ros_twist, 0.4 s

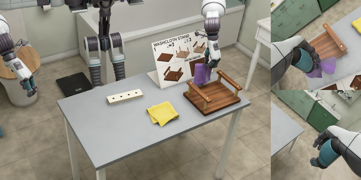R 579 -555 1118, 0 1 -100, 92 39 0, 41, tips 21 28 153, 34 89 154, 9 88 154. L 492 502 996, -31 -6 -95, -93 -19 31, 0, tips 18 -48 153, 33 -65 154, 8 -67 155. Base. Camera 1981 -495 2221, -72 26 -64, 32 95 2

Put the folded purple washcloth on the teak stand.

right_twist: {linear: {x: 0.000, y: 0.000, z: 0.000}, angular: {x: 0.00, y: 0.00, z: 0.00}}
right_gripper: {position: 0.041}
right_thumb: {thumb_x: 0.000, thumb_y: 0.000, thumb_z: 0.000}
right_index: {index_x: 0.000, index_y: 0.000, index_z: 0.000}
right_middle: {middle_x: 0.000, middle_y: 0.000, middle_z: 0.000}
left_twist: {linear: {x: -0.029, y: -0.005, z: -0.104}, angular: {x: -0.05, y: 0.26, z: 0.01}}
left_gripper: {position: 0.000}
left_thumb: {thumb_x: 0.000, thumb_y: 0.000, thumb_z: 0.000}
left_index: {index_x: 0.000, index_y: 0.000, index_z: 0.000}
left_middle: {middle_x: 0.000, middle_y: 0.000, middle_z: 0.000}
cmd_vel: {linear: {x: 0.000, y: 0.000}, angular: {z: 0.000}}
